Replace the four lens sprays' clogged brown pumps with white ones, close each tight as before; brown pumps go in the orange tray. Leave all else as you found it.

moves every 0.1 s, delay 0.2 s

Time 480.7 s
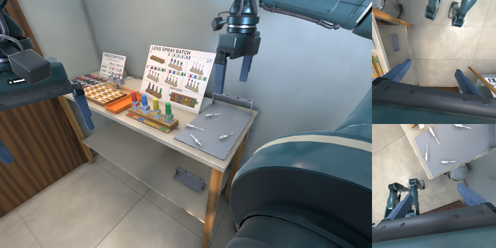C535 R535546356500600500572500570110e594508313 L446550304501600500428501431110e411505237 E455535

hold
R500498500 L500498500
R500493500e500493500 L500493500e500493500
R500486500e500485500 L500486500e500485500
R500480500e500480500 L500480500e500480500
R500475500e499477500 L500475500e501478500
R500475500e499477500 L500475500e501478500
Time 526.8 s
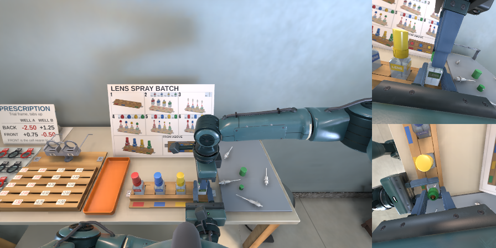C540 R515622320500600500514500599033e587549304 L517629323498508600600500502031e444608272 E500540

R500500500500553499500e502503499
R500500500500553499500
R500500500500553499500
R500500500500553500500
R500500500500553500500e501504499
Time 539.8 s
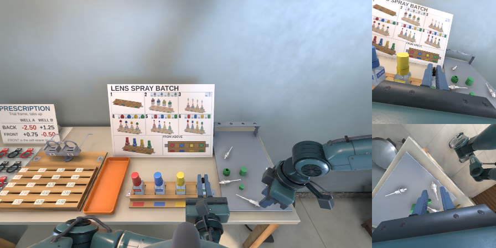C540 R563627308488599507449500414030e623528275 L517618321498508600600500502009e443607274 E500540

R502518500e501518502
R502522500e502519502
R502519500e500518502
R501513500e500513501
R501507500e499507501
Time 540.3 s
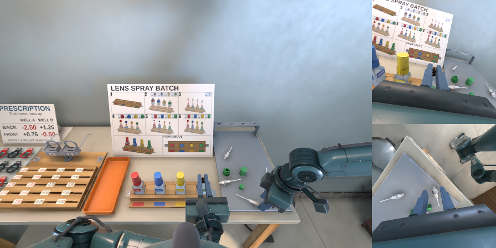C540 R564635308487599507450500413030e624536276 L517618321498508600600500502009e443607273 E500540

Re500501500
R500500500
R500500499500500499470
hold
hold
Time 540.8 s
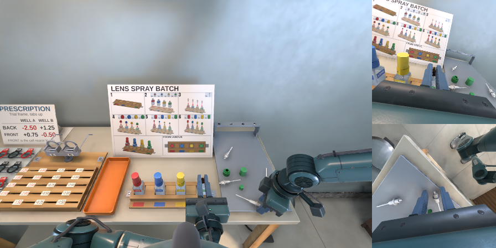C540 R564638308488599507450500413024e623537276 L517618321498508600600500502009e443607274 E500540

hold
hold
hold
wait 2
L500493500
L501483500
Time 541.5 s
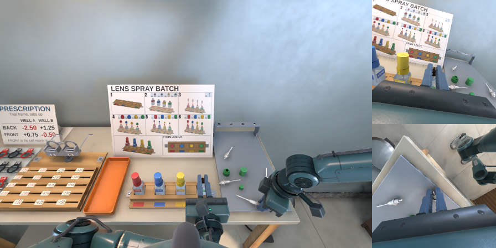C540 R564638308488599507450500413009e623537276 L517618321498508600600500502009e443607273 E500540

L500469500
L500457500e501500502
L500452500498500500500e504497507
L497453500495500500500e507491514
L489459501489500500500e503491513
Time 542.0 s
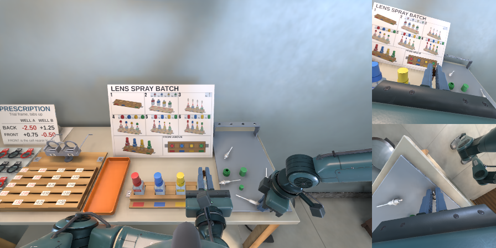C540 R564638308488599507450500413009e624537276 L517600321498510599600500502009e443605276 E500540

L477472501484500500500e494494507
L460488502480499500500
L447501503477499499500
L439508503477500499500
L436510503477500500500
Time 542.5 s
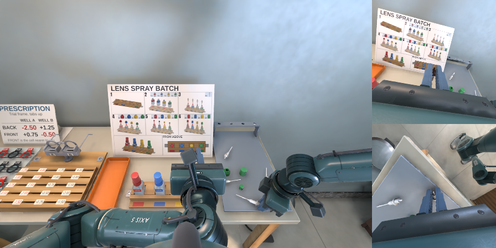C540 R564638308488599507450500413009e623537276 L503588322498537593600500502009e435602279 E500540

L436511503477499500500e456496483
L436511502477499500500e458494481
L435510502477500500500e459490481
L437511502476500500500e452477486
L441518500473499500500e445462490
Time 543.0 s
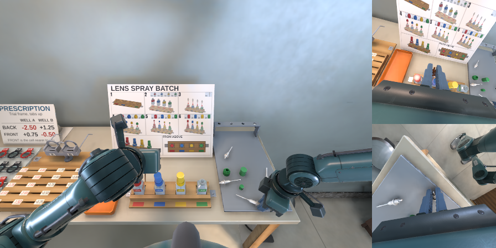C540 R564638308488599507450500413009e624537276 L468593324499574568600500501009e410599269 E500540

L448525499472499500500e448455491
L462538498474500500500e461461491
L475550497477500499500e478476493
L488553497483499499500e495496495
L497548498489500500500
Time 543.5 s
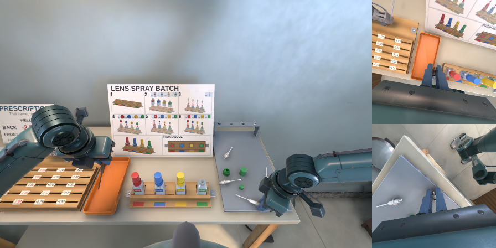C540 R564638308488599507450500413009e624537276 L441609324499597525600501501009e387581264 E500540

L501535498494500500500
L500521499
L500510500
hold
hold
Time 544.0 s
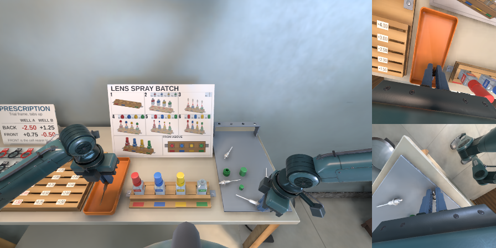C540 R564638308488599507450500413009e623537276 L439629323500600510600500502009e388584262 E500540

hold
L500504500
L500510500
L500516500
L500518500
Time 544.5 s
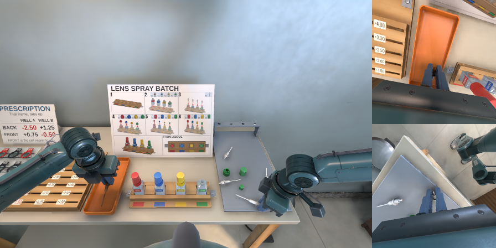C540 R564638308488599507450500413009e623537276 L439632323500600510600500502009e389585262 E500540

L500516500
L500511500500500500511
L500506500
hold
hold
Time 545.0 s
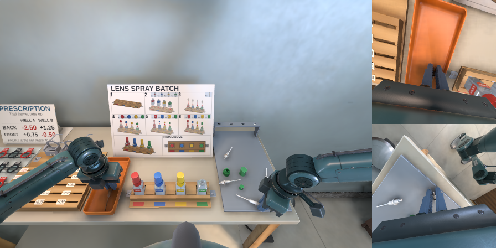C540 R564638308488599507450500413009e623537276 L439638323500600510600500502018e390586261 E500540

L500499500
L500494500
L500487500
L500476500
L500466500
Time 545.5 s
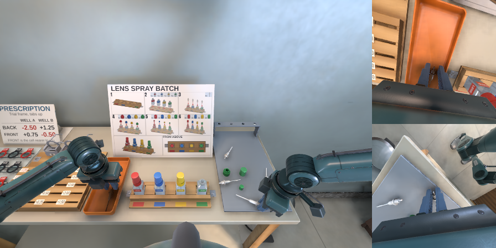C540 R564638308488599507450500413009e623537276 L439635323500600510600500502020e389586261 E500540

L500457500
L500453500
L500455500e493477515
L500462499e491472514
L500473499e494479509
